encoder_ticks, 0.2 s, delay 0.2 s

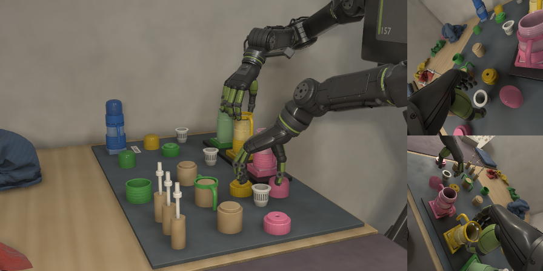R joints -6 68 -9 129 57 -56 9, 370 -279 150, 1 -2 -100, 85 52 0, 48, tips 15 15 124, 21 79 125, 4 78 125, -12 72 122, -28 90 109. L joints 69 29 -100 101 -143 47 -128, 462 11 73, 0 -1 -100, -77 64 0, 59, tips 15 -10 124, 21 -84 125, 4 -84 125, -12 -85 122, -27 -87 109. Torso joints 457. Base. Camera 939 912 470, -34 -90 -28, -94 35 -1
1982,2824,1945,3517,2697,1409,2155,48,15,15,124,21,79,125,4,78,125,-12,72,122,-28,90,109,2828,2383,908,3194,422,2577,597,59,15,-10,124,21,-84,125,4,-84,125,-12,-85,122,-27,-87,109,457,0,0,2048

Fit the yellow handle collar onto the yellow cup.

1972,2798,1921,3496,2664,1429,2141,33,15,32,121,20,69,124,4,71,124,-12,72,122,-27,89,109,2828,2383,908,3194,422,2577,597,59,15,-9,125,21,-83,126,4,-84,125,-12,-85,122,-27,-86,109,457,0,0,2048
